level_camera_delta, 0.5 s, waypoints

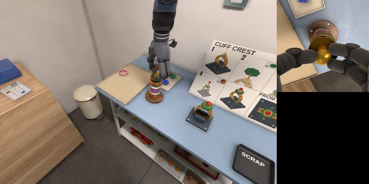R 88 379 494, 0 100 0, 43 0 -90, 18, tips 0 -22 158, 15 19 159, -15 19 160. Camera 532, 0 71 71, 100 0 0

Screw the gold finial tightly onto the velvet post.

R499499499501615500485t500512494i500488494m500489494
